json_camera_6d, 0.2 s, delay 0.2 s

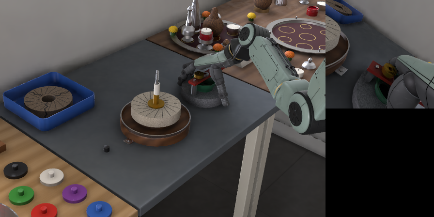R 125 -48 1619, -12 85 51, -75 -41 51, 115, tips 20 -30 137, 27 141 140, 5 141 141, -16 140 137. Base. Camera 854, 4 -84 -55
{"arm": {"position": [0.125, -0.048, 1.619], "rotation": [-0.646, 0.320, -0.693, -0.754, -0.409, 0.514], "gripper": 0.115, "thumb": [0.020, -0.030, 0.137], "index": [0.027, 0.141, 0.140], "middle": [0.005, 0.141, 0.141], "ring": [-0.016, 0.140, 0.137]}, "base": [0.000, 0.000, 0.000]}

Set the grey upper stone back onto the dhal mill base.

{"arm": {"position": [0.125, -0.048, 1.619], "rotation": [-0.646, 0.320, -0.693, -0.754, -0.410, 0.514], "gripper": 0.115, "thumb": [0.020, -0.020, 0.142], "index": [0.027, 0.128, 0.146], "middle": [0.005, 0.132, 0.144], "ring": [-0.016, 0.132, 0.142]}, "base": [0.000, 0.000, 0.000]}
